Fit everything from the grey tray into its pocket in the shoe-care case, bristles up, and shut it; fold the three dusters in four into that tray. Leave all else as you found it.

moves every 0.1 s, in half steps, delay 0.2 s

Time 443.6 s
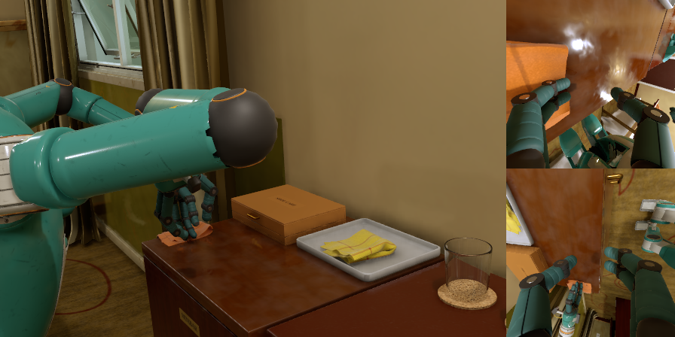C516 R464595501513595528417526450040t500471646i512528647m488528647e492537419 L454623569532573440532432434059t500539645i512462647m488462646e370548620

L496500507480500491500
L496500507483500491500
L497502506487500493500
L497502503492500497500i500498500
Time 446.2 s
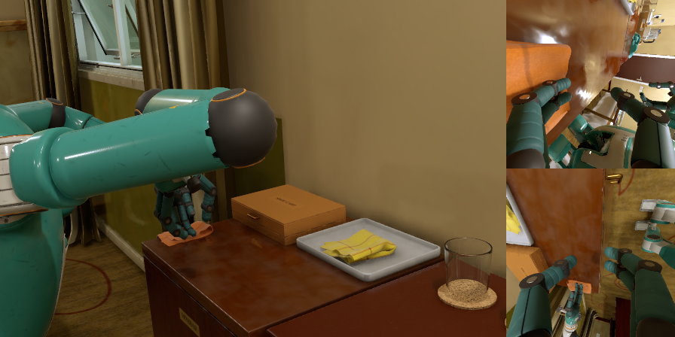C516 R464596501513595528417526450040t500471646i512528647m488528647e492537419 L453621572539552424522415453060t500539645i512462647m488462647e362559621

hold
hold
Lm500498500
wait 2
L501502499i500498500
L501502496
L503502494
L504502490m500499499
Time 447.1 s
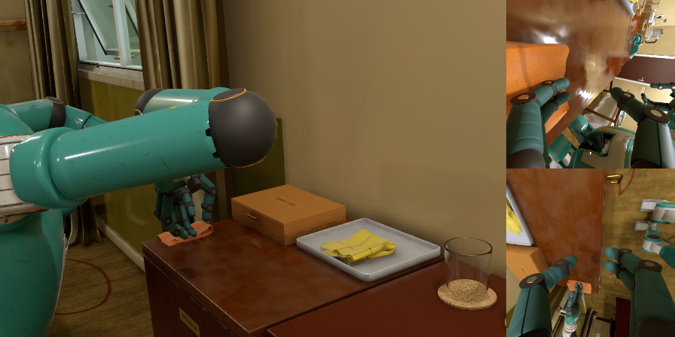C516 R464595501513595528417526450040t500471646i512528647m488528647e492537419 L453621572539552424522415453061t500539645i512461647m488461647e362558621

L506502489
L504504490i500499500
L502504493m500499500
hold
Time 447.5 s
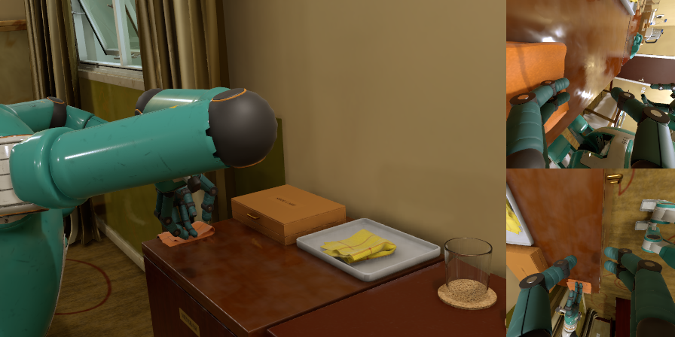C516 R464595501513595528417526450040t500471646i512528647m488528647e492537419 L454621570540552424522415453061t500539645i512461647m488461646e363559621

L500502497
Lm500499501
Li500500501m500500501
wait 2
L501502496
L502502493i500500499
L504502490
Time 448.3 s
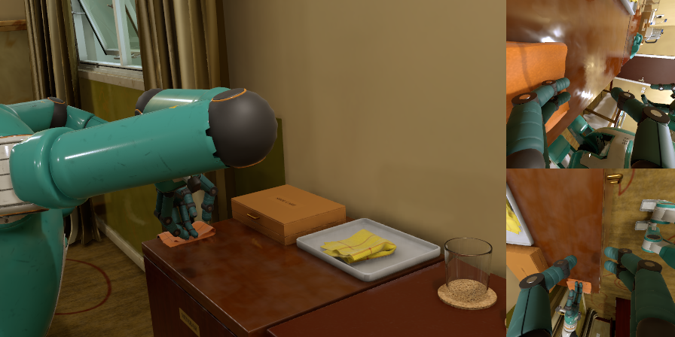C516 R464595501513595528417526450040t500471646i512528647m488528647e492537419 L454621570540552424522415453060t500539645i512462647m488462647e363559621

L506502489
L504500490
L504496493
L504490496
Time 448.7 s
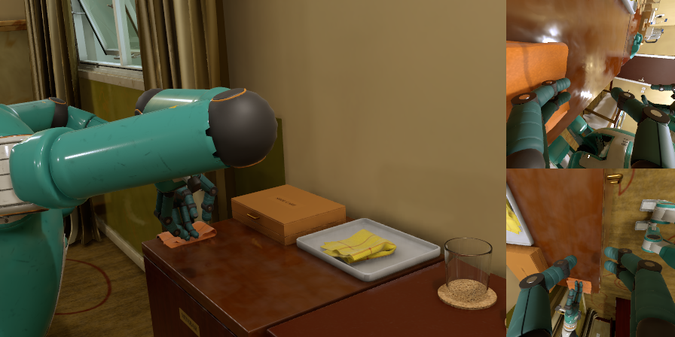C516 R464595501513595528417526450040t500471646i512528647m488528647e492537419 L454621568539552424523415453059t500539645i512463646m488462647e364559621

L501486499497500500500
L497482506496500499500
L493482515494500497500
L481482535489500494500
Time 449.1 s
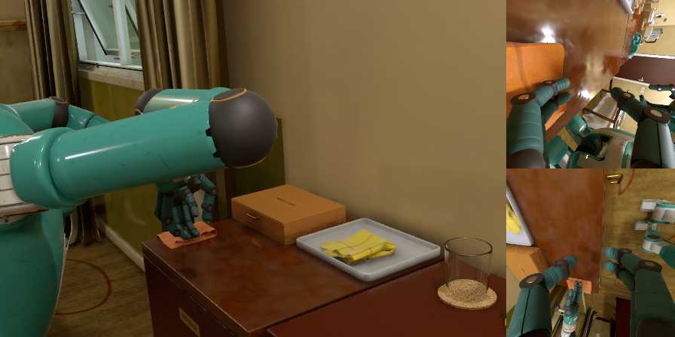C516 R464595501513595528417526450040t500471646i512528647m488528647e492537419 L455619567539552424523414454060t500539645i512462646m488462647e364558621

L469482555482500493500
L463484566478500491500
L465488567479500490500e470512501
L462496567478498488500e477514500
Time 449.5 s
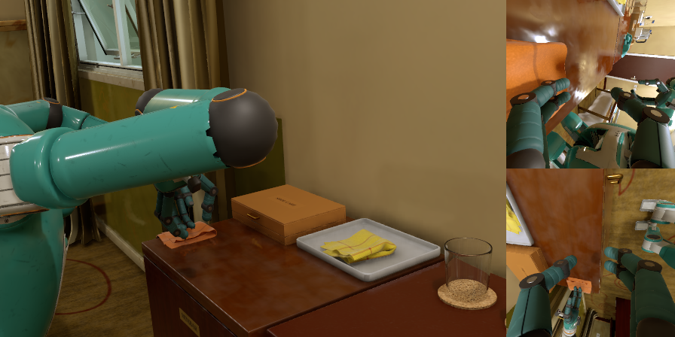C516 R464595501513595528417526450040t500471646i512528647m488528647e492537419 L452616573541546421520411459060t500539645i512462646m488462647e359559621

L462502567476496490500
L461508569478494488500
L461514566478494488500
L464518563479494490500
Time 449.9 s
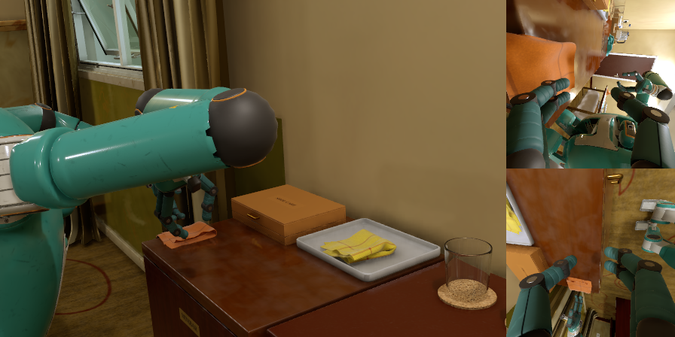C516 R464595501513595528417526450040t500471646i512528647m488528647e492537419 L443613589545527415513404476060t500539645i512462646m488462647e353563621

L469524555483494491500
L478538538489496494500
L486554520
L496560504
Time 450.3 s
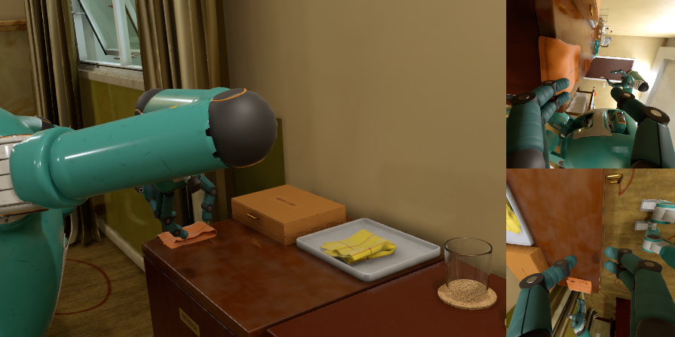C516 R464595501513595528417526450040t500471646i512528647m488528647e492537419 L435617602551511414506401491060t500539645i512462646m488462647e351571620

L503558494
L509554486
L509550483e524530488
L507542485e523522489
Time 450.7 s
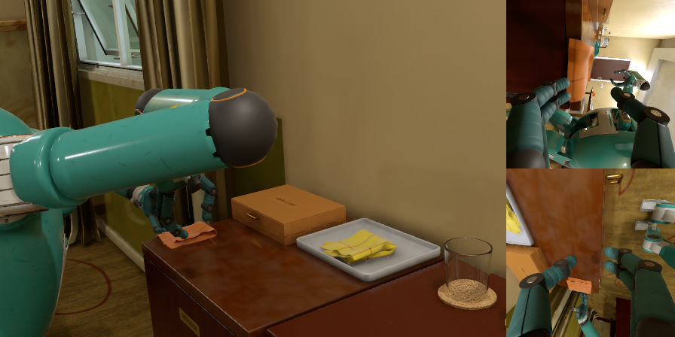C516 R464595501513595528417526450040t500471646i512528647m488528647e492537419 L434628604551508414504400493060t500539645i512462646m488462647e356581617

L507530490e516518490
L503516494
hold
L500500500
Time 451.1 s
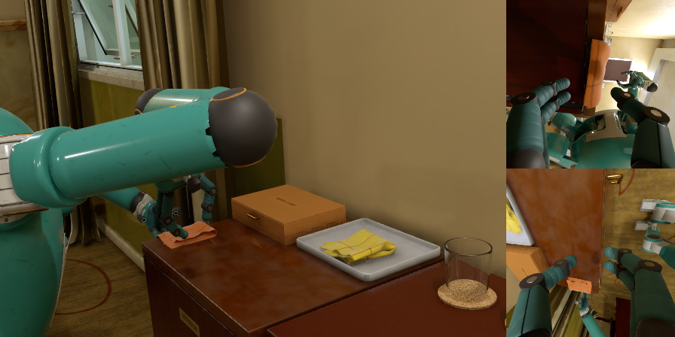C516 R464595501513595528417526450040t500471646i512528647m488528647e492537419 L436637601551508414504400493060t500539645i512462646m488462647e360586614

hold
L501500499
L503498497
L504498496
L504498493
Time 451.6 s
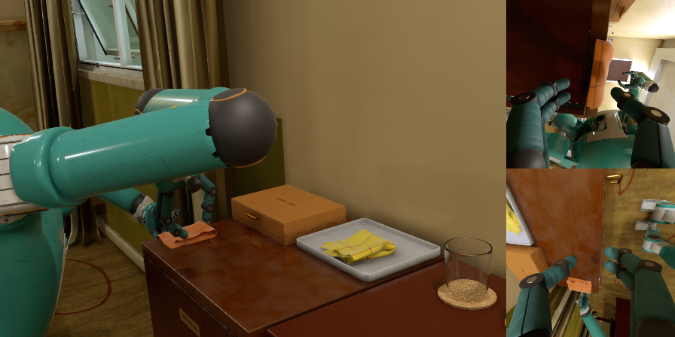C516 R464595501513595528417526450040t500471646i512528647m488528647e492537419 L436638601551508415505400493060t500539645i512462646m488462647e360587614

L504498490
L504496490
L506496492
L506498492
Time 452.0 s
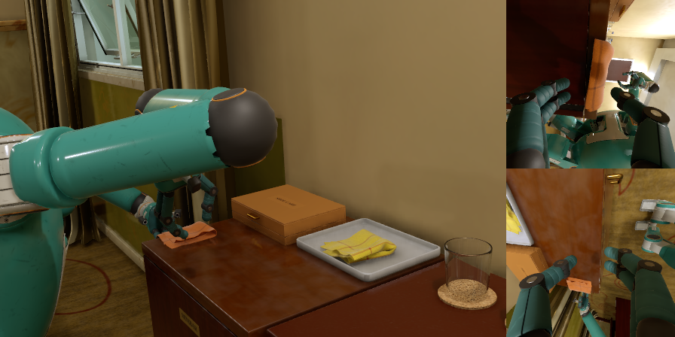C516 R464595501513595528417526450040t500471646i512528647m488528647e492537419 L437638600551508415505400493060t500539645i512462646m488462647e360586615

L506498492
L504496490
L504496490
L506498492
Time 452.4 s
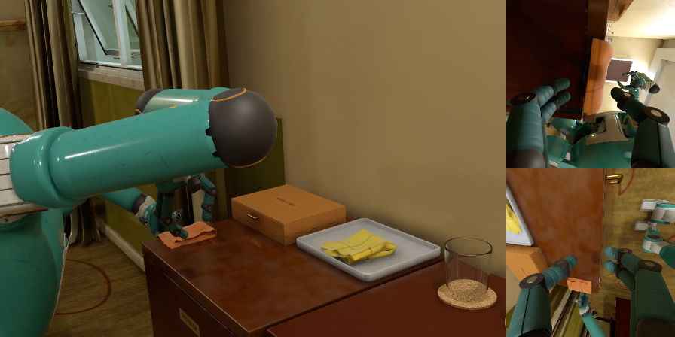C516 R464596501513595528417526450040t500471646i512528647m488528647e492537419 L438637598551508415505400493060t500539645i512462646m488462647e359586615

L507498490
L506496489
L504496490
L506496492
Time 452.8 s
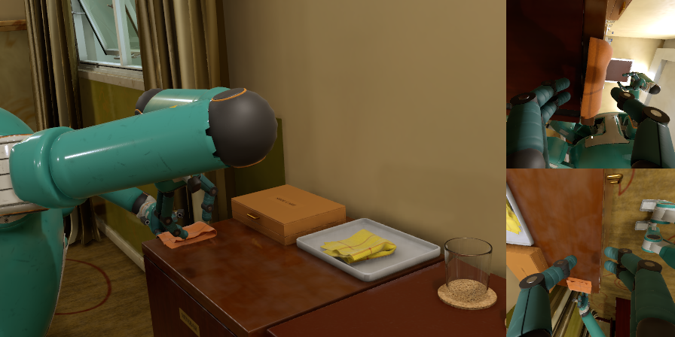C516 R464595501513595528417526450040t500471646i512528647m488528647e492537419 L439636596551508415505400493060t500539645i512462646m488462647e359585615

L504494493
L503490494
L501488499
L500488500
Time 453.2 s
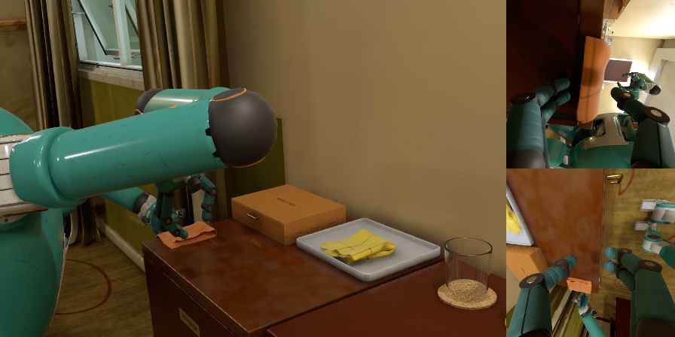C516 R464596501513595528417526450040t500471646i512528647m488528647e492537419 L440635594551508415505400493060t500539645i512462646m488462647e358584615

L500488500
L500488500
L500488500
L500488500
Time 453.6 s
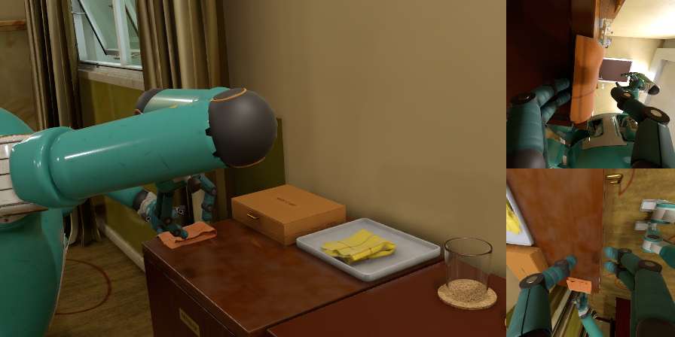C516 R464595501513595528417526450040t500471646i512528647m488528647e492537419 L440633593551508415505400493060t500539645i512462646m488462647e357583616

L500488500
L500490500
L500492500
L500494500
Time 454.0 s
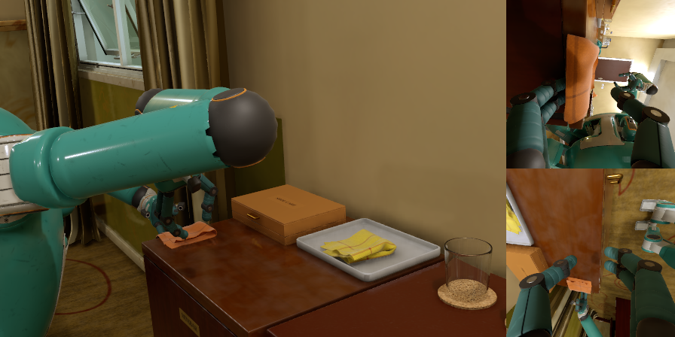C516 R464596501513595528417526450040t500471646i512528647m488528647e492537419 L440630593551508415505400493060t500539645i512462646m488462647e356581617

hold
hold
Lt500499500i500501500m500501499
Lt500495500i500505500m500505499
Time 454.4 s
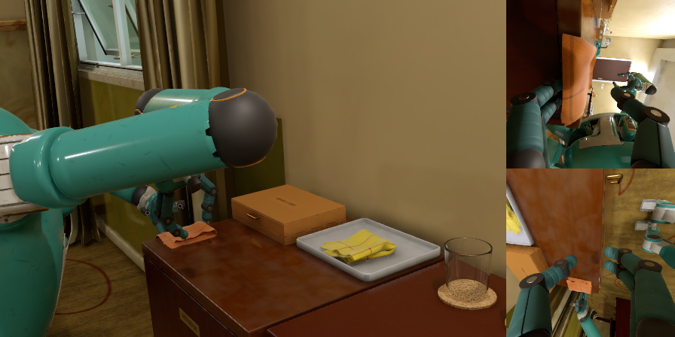C516 R464596501513595528417526450040t500471646i512528647m488528647e492537419 L440629593551508415505400493060t500539645i512462646m488462647e356580617

Lm500505500
L500502503503500500500t500495500i500505500m500505500
Lt500495500i500505500m500505500
Lt500495500i500505500m500505500
L499502501t500495500i500505500m500505500
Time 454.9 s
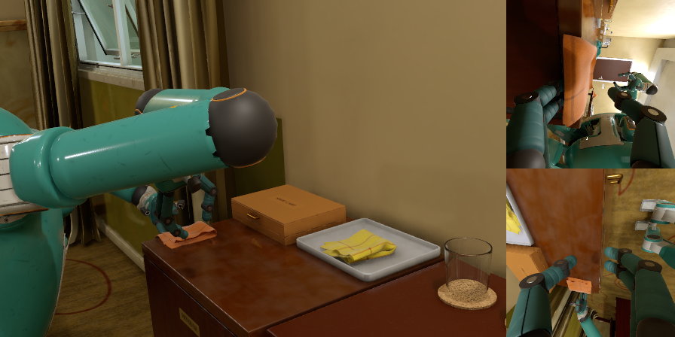C516 R464596501513595528417526450040t500471646i512528647m488528647e492537419 L440629594551509415505400492050t500534645i512467646m488467647e356580617

Lt500495500i500505500m500505500
L499502501t500495500i500505500m500505500
Lt500495500i500505500m500505500
Lt500495500i500505500m500505500
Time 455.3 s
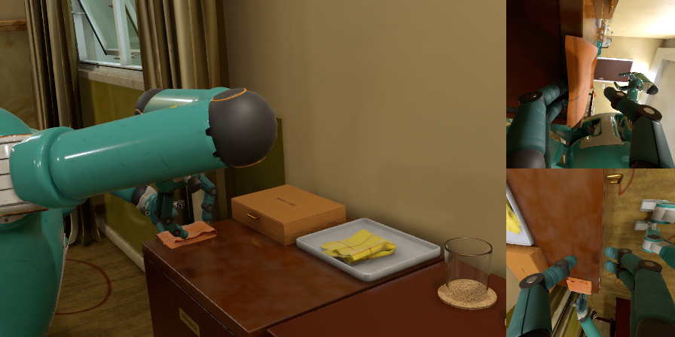C516 R464596501513595528417526450040t500471646i512528647m488528647e492537419 L440629594551509415505400492039t500528645i512472646m488472646e356580617

Lt500495500i500505500m500505500
Lt500495500i500505500m500505500
Lt500495500i500505500m500505500
Lt500495500i500505500m500505500
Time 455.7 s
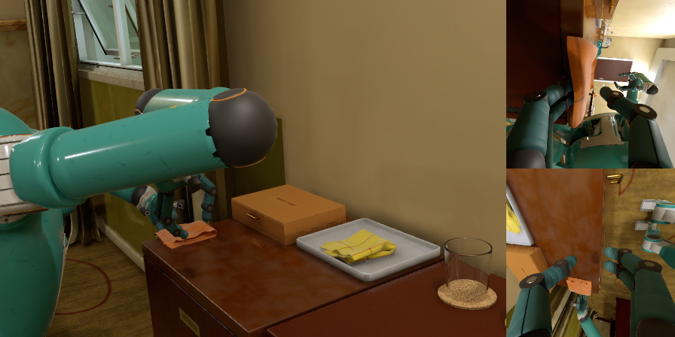C516 R464595501513595528417526450040t500471646i512528647m488528647e492537419 L440629594551509415505400492026t500521645i512478646m488478646e356580617

Lt500495500i500505500m500505500
Lt500495500i500505500m500505500
Lt500495500i500505500m500505500
Lt500495500i500505500m500505500
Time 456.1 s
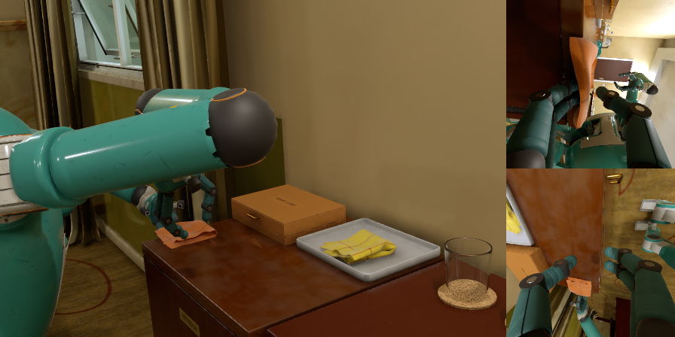C516 R464596501513595528417526450040t500471646i512528647m488528647e492537419 L440629594551509415505400492014t500515645i512484646m488484646e356580617

Lt500495500i500505500m500505500
Lt500495500i500505500m500505500
Lt500495500i500505500m500505500
Lt500495500i500505500m500505500
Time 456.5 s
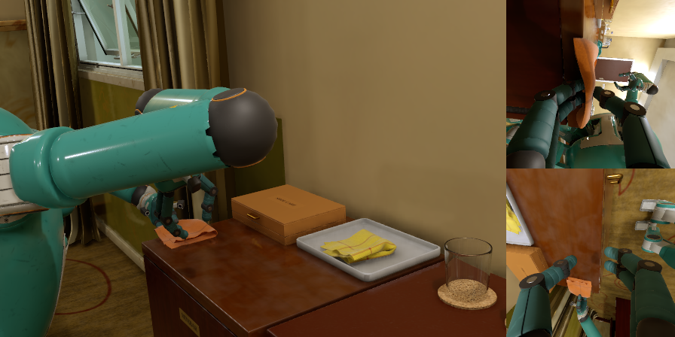C516 R464596501513595528417526450040t500471646i512528647m488528647e492537419 L440629594551509415505400492003t500510645i512489647m488489647e356580617

Lt500494499i500506499m500506499
Lt500498499i500507499m500508499
Li500508499m500509499
Lm500503498
Lt500491497i500505498m500506497
